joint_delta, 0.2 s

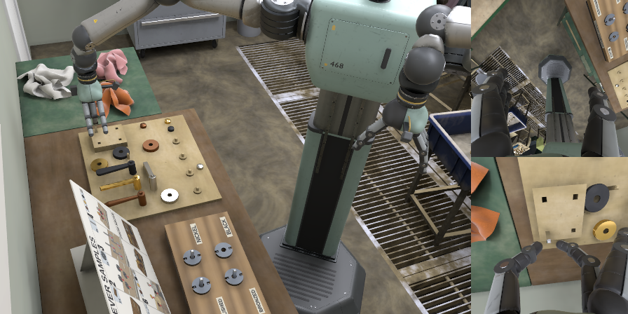R joints 77 99 -115 59 -55 24 17, 187 -802 96, 6 4 -100, 78 62 7, 22, tips 0 -21 145, 23 102 130, 0 19 147, -23 101 131. L joints 129 33 -96 125 -84 35 -88, 394 116 428, 0 0 -100, 0 -100 0, 126, tips 0 76 145, 23 -74 147, 0 -74 147, -23 -74 147. Torso joints 878. Base. Camera 1307 -10 1160, -71 -18 -68, -31 95 6

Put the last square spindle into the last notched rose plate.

R487471456475546534521499t500500500i500499500m500500500r500502498 L500499500499500500499500 B500500500
